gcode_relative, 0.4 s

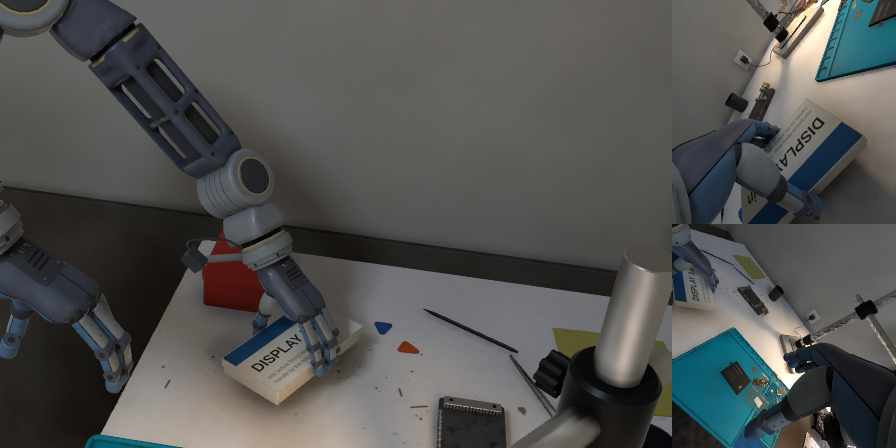R 587 15 233, 0 0 -100, 100 0 0, 81, tips 13 -10 103, 18 89 104, 3 90 105, -11 90 102. L 739 310 40, 1 0 -100, -87 50 -1, 81, tips 13 9 102, 18 -90 103, 3 -90 104, -10 -89 102. Camera 851 -536 715, -7 86 -50, 99 13 8

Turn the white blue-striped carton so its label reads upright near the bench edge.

T2 G91 G1 X-10.6 Y0.0 Z-0.4 A-0.1 B0.1 C-25.1 S71.6
